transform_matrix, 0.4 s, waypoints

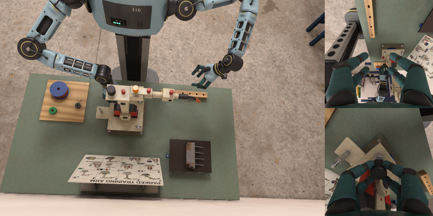R 336 -67 144, 12 16 -98, -79 61 0, 15, tips 19 -17 130, 19 15 130, -19 13 131, -19 -16 130. L 276 353 320, 0 -50 -86, 100 0 0, 44, tips 18 31 131, 19 -30 131, -19 -31 131, -19 30 131. Base. Camera 797 96 1325, -33 9 -94, -5 99 11
right matrix: -0.598 -0.793 0.116 0.336 -0.777 0.609 0.159 -0.067 -0.197 0.005 -0.980 0.144; gripper: 0.015; thumb: 0.019 -0.017 0.130; index: 0.019 0.015 0.130; middle: -0.019 0.013 0.131; ring: -0.019 -0.016 0.130
left matrix: 0.004 1.000 0.000 0.276 0.864 -0.004 -0.503 0.353 -0.503 0.002 -0.864 0.320; gripper: 0.044; thumb: 0.018 0.031 0.131; index: 0.019 -0.030 0.131; middle: -0.019 -0.031 0.131; ring: -0.019 0.030 0.131
base: 0.000 0.000 0.000

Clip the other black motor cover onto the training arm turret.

right matrix: -0.611 -0.782 0.125 0.336 -0.765 0.623 0.160 -0.064 -0.203 0.002 -0.979 0.119; gripper: 0.001; thumb: 0.019 -0.004 0.125; index: 0.019 -0.006 0.121; middle: -0.019 -0.008 0.121; ring: -0.019 0.003 0.121
left matrix: 0.004 1.000 0.000 0.276 0.864 -0.004 -0.503 0.352 -0.503 0.002 -0.864 0.320; gripper: 0.045; thumb: 0.018 0.030 0.131
base: 0.000 0.001 0.000
